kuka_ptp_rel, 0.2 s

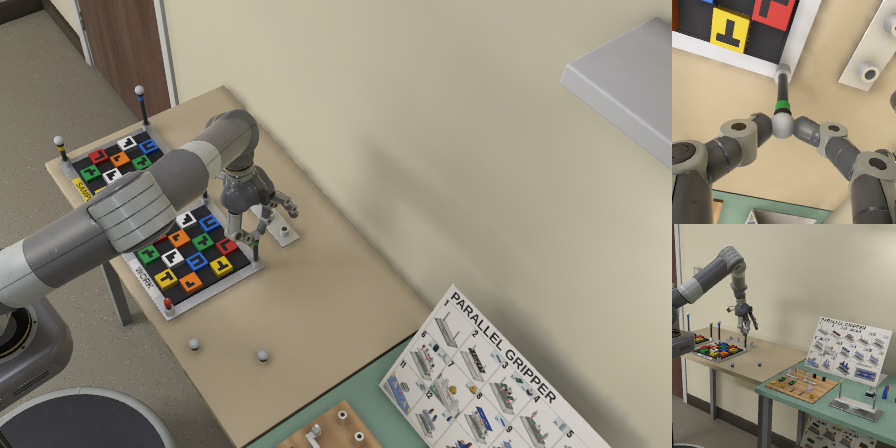R joints 46 48 62 105 -81 75 9, 602 -60 134, 3 -17 -99, 98 18 0, 15, tips 0 -21 174, 30 95 176, 0 17 177, -30 95 176. Torso joints 755. Base. Camera 18 -880 1476, 43 43 -79, 75 -66 5

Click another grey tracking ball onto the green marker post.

PTP_REL {A1 0.69, A2 -1.29, A3 0.80, A4 0.15, A5 1.02, A6 0.62, A7 -0.99}
GRIP(0.1)
